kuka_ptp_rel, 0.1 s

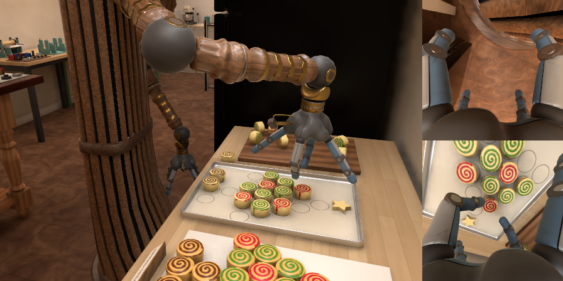R joints 62 72 -105 102 73 -82 -27, 607 -333 979, -8 3 -100, 33 94 0, 55, tips 0 -37 178, 143 0 160, 0 37 179, -143 0 160. L joints -32 -43 5 84 6 -41 86, 66 298 524, -1 0 -100, -47 -88 0, 195, tips 0 110 179, 110 0 179, 0 -110 179, -110 0 179. Torso joints 523. Base. Camera 540 -1284 1442, -19 91 -38, 98 20 0

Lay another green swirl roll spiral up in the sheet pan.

R: PTP_REL {A1 -3.23, A2 -0.14, A3 0.26, A4 -1.09, A5 -0.49, A6 0.55, A7 -1.74}
R: GRIP(55.3)
L: PTP_REL {A1 -0.01, A2 0.26, A3 -0.01, A4 -0.56, A5 -0.01, A6 0.33, A7 -0.02}
SET_torso({t1 2.5})
